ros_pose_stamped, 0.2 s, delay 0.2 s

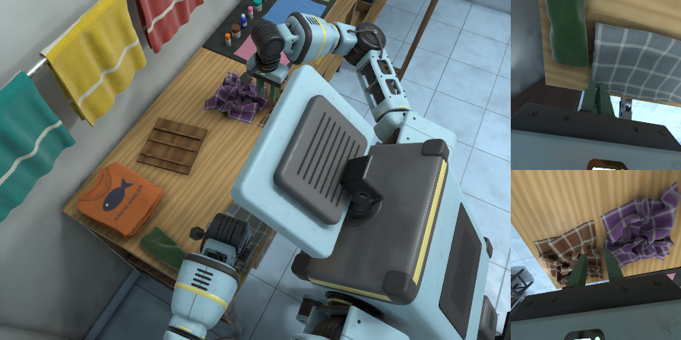R 510 -325 910, 0 0 -100, 99 -10 0, 31. L 388 160 849, 0 0 -100, -11 -99 0, 6. Base. Camera 217 372 1811, 21 -43 -88, -91 -41 -2
right_pose: {position: {x: 0.5104, y: -0.3251, z: 0.9095}, orientation: {x: -0.743, y: -0.669, z: 0.001, w: 0.001}}
right_gripper: {position: 0.0311}
left_pose: {position: {x: 0.3883, y: 0.1599, z: 0.8492}, orientation: {x: 0.998, y: -0.056, z: 0.002, w: 0.002}}
left_gripper: {position: 0.0058}
base: {forward: 0.0000, left: 0.0000, turn_left: 0.000}

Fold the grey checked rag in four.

right_pose: {position: {x: 0.5104, y: -0.3247, z: 0.9096}, orientation: {x: -0.743, y: -0.669, z: 0.001, w: 0.001}}
left_pose: {position: {x: 0.3886, y: 0.1503, z: 0.8497}, orientation: {x: 0.998, y: -0.055, z: 0.001, w: 0.002}}
left_gripper: {position: 0.0098}
base: {forward: -0.0001, left: 0.0001, turn_left: 0.000}
